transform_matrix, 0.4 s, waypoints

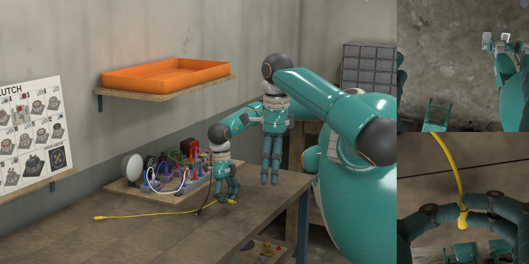R 438 -83 37, -15 4 -99, -35 -94 1, 3, tips 0 -11 129, 12 8 129, -12 10 131. L 233 371 325, 0 0 -100, 0 -100 0, 126, tips 0 75 145, 12 -74 147, -12 -74 147. Base. Camera 77 1616 752, 25 -93 -26, -97 -26 0
right matrix: 0.924 -0.350 -0.154 0.438 -0.347 -0.937 0.043 -0.083 -0.160 0.014 -0.987 0.037; gripper: 0.003; thumb: 0.000 -0.011 0.129; index: 0.012 0.008 0.129; middle: -0.012 0.010 0.131
left matrix: 1.000 -0.001 0.001 0.233 -0.001 -1.000 -0.001 0.371 0.001 0.001 -1.000 0.325; gripper: 0.126; thumb: 0.000 0.075 0.145; index: 0.012 -0.074 0.147; middle: -0.012 -0.074 0.147
base: 0.000 0.000 0.000

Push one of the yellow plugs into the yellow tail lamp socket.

right matrix: 0.931 -0.319 -0.177 0.384 -0.317 -0.948 0.036 -0.179 -0.179 0.022 -0.984 0.047; gripper: 0.000; thumb: 0.000 0.006 0.117; index: 0.012 -0.005 0.122; middle: -0.012 -0.007 0.122
left matrix: 1.000 -0.001 0.001 0.233 -0.001 -1.000 0.000 0.370 0.001 0.000 -1.000 0.325
